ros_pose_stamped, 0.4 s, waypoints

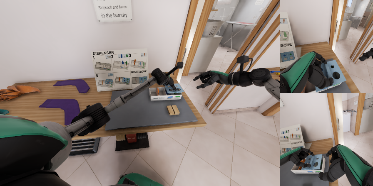R 638 -113 164, -14 75 -65, 98 18 0, 39, tips 15 10 125, 15 84 126, 6 44 74, -10 40 66, -22 39 59. L 645 9 107, 26 -57 -78, -91 -42 0, 33, tips 15 -14 124, 15 -79 126, 6 -45 62, -11 -43 56, -22 -42 51. Base. Head 21 38. Camera 117 31 488, 69 28 -67, 36 -93 -3
right_pose: {position: {x: 0.6376, y: -0.1132, z: 0.1639}, orientation: {x: -0.582, y: -0.697, z: -0.267, w: 0.322}}
right_gripper: {position: 0.0391}
right_thumb: {thumb_x: 0.0148, thumb_y: 0.0098, thumb_z: 0.1245}
right_index: {index_x: 0.0149, index_y: 0.0840, index_z: 0.1257}
right_middle: {middle_x: 0.0062, middle_y: 0.0437, middle_z: 0.0741}
right_ring: {ring_x: -0.0098, ring_y: 0.0399, ring_z: 0.0658}
right_little: {little_x: -0.0216, little_y: 0.0389, little_z: 0.0590}
left_pose: {position: {x: 0.6455, y: 0.0090, z: 0.1071}, orientation: {x: 0.795, y: -0.510, z: 0.276, w: 0.179}}
left_gripper: {position: 0.0331}
left_thumb: {thumb_x: 0.0148, thumb_y: -0.0139, thumb_z: 0.1243}
left_index: {index_x: 0.0151, index_y: -0.0792, index_z: 0.1256}
left_middle: {middle_x: 0.0063, middle_y: -0.0449, middle_z: 0.0624}
left_ring: {ring_x: -0.0106, ring_y: -0.0425, ring_z: 0.0556}
left_little: {little_x: -0.0222, little_y: -0.0422, little_z: 0.0512}
base: {forward: 0.0000, left: 0.0000, turn_left: 0.000}
head: {pan: 0.365, tilt: 0.658}

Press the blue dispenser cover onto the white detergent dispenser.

right_pose: {position: {x: 0.6380, y: -0.1139, z: 0.1634}, orientation: {x: -0.580, y: -0.700, z: -0.265, w: 0.321}}
right_gripper: {position: 0.0388}
right_thumb: {thumb_x: 0.0149, thumb_y: 0.0095, thumb_z: 0.1245}
right_middle: {middle_x: 0.0059, middle_y: 0.0436, middle_z: 0.0737}
right_ring: {ring_x: -0.0098, ring_y: 0.0399, ring_z: 0.0659}
right_little: {little_x: -0.0214, little_y: 0.0389, little_z: 0.0591}
left_pose: {position: {x: 0.6518, y: 0.0092, z: 0.0991}, orientation: {x: 0.795, y: -0.510, z: 0.276, w: 0.179}}
left_gripper: {position: 0.0177}
left_thumb: {thumb_x: 0.0159, thumb_y: -0.0324, thumb_z: 0.1214}
left_index: {index_x: 0.0168, index_y: -0.0610, index_z: 0.1225}
left_middle: {middle_x: 0.0063, middle_y: -0.0449, middle_z: 0.0623}
left_ring: {ring_x: -0.0108, ring_y: -0.0428, ring_z: 0.0553}
left_little: {little_x: -0.0216, little_y: -0.0414, little_z: 0.0514}
base: {forward: -0.0001, left: 0.0000, turn_left: 0.000}
